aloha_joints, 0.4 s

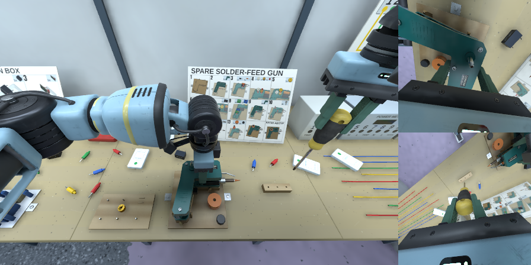R joints 140 55 -83 114 -67 108 -98, 420 -263 302, -1 1 -100, 34 94 0, 31. L joints 118 12 -94 99 -91 86 -2, 448 -10 90, 0 0 -100, 100 2 0, 62. Torso joints 392. Base. Head 0 45. Camera 201 0 498, 71 0 -71, 0 -100 0
[2.054, 0.214, -1.639, 1.720, -1.586, 1.506, -0.040, 0.56, 2.439, 0.965, -1.441, 1.982, -1.169, 1.877, -1.704, 0.28, 0.392, 0.000, 0.000, 0.000, -0.002, 0.786]

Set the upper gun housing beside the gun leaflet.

[2.097, 0.138, -1.627, 1.557, -1.534, 1.523, 0.473, 0.51, 2.444, 0.964, -1.439, 1.979, -1.166, 1.881, -1.703, 0.00, 0.390, 0.000, 0.000, 0.000, -0.001, 0.784]
